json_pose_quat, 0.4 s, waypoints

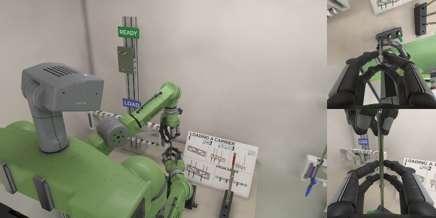R 610 -85 321, 85 53 1, 53 -85 1, 5, tips 18 -10 146, 18 11 147, -18 11 146, -18 -11 146. L 595 -78 411, 0 0 -100, -32 -95 0, 6, tips 19 9 146, 18 -12 146, -18 -5 146, -18 6 146. Base. Camera -274 -407 1056, 82 34 -46, 39 -92 2
{"right": {"position": [0.610, -0.085, 0.321], "rotation": [0.192, -0.678, -0.195, -0.683], "gripper": 0.005, "thumb": [0.018, -0.010, 0.146], "index": [0.018, 0.011, 0.147], "middle": [-0.018, 0.011, 0.146], "ring": [-0.018, -0.011, 0.146]}, "left": {"position": [0.595, -0.078, 0.411], "rotation": [0.001, 0.987, -0.160, -0.001], "gripper": 0.006, "thumb": [0.019, 0.009, 0.146], "index": [0.018, -0.012, 0.146], "middle": [-0.018, -0.005, 0.146], "ring": [-0.018, 0.006, 0.146]}, "base": [0.000, 0.000, 0.000]}

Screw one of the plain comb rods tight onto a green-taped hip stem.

{"right": {"rotation": [0.191, -0.678, -0.196, -0.682], "gripper": 0.014, "thumb": [0.018, -0.016, 0.147], "index": [0.018, 0.016, 0.147], "middle": [-0.018, 0.015, 0.147], "ring": [-0.018, -0.016, 0.146]}, "left": {"position": [0.595, -0.078, 0.410], "gripper": 0.000, "thumb": [0.019, -0.002, 0.141], "index": [0.018, 0.003, 0.139], "middle": [-0.018, 0.009, 0.139], "ring": [-0.018, -0.009, 0.138]}}
